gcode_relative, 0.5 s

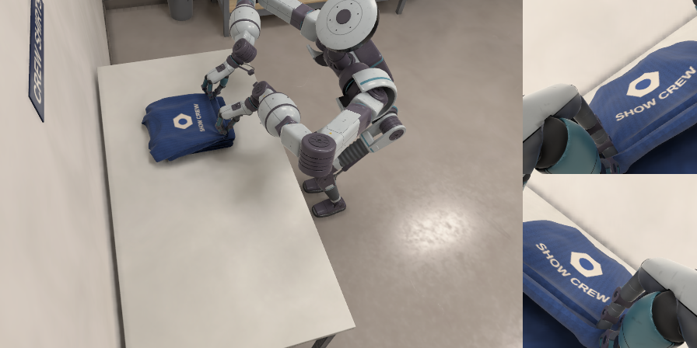R 667 -158 107, 20 0 -98, 97 13 20, 0, tips 23 53 152, 33 70 155, 5 67 153. L 660 57 105, 21 1 -98, -98 3 -21, 0, tips 21 -52 152, 26 -71 155, 6 -65 153. Base. Camera 931 1247 1509, -21 -54 -82, -96 28 6

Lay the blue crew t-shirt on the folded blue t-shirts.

T1 G91 G1 X-3.5 Y0.0 Z-2.0
T2 G91 G1 X-3.4 Y-0.1 Z-1.6
